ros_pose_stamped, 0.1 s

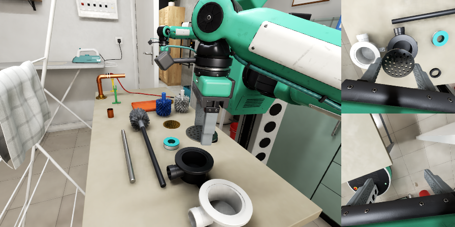R 355 -455 972, 0 0 -100, 0 -100 0, 110. L 383 427 961, 1 0 -100, -15 -99 0, 69. Camera 511 723 1139, -17 -89 -41, -99 17 3
right_pose: {position: {x: 0.3546, y: -0.4548, z: 0.9722}, orientation: {x: -1.000, y: 0.000, z: 0.001, w: 0.001}}
right_gripper: {position: 0.1100}
left_pose: {position: {x: 0.3835, y: 0.4270, z: 0.9606}, orientation: {x: 0.997, y: -0.074, z: 0.006, w: 0.001}}
left_gripper: {position: 0.0688}

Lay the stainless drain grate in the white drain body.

right_pose: {position: {x: 0.3548, y: -0.4549, z: 0.9721}, orientation: {x: -1.000, y: 0.000, z: 0.001, w: 0.001}}
left_pose: {position: {x: 0.3713, y: 0.4766, z: 0.9506}, orientation: {x: 0.999, y: -0.039, z: 0.005, w: -0.001}}
left_gripper: {position: 0.0620}
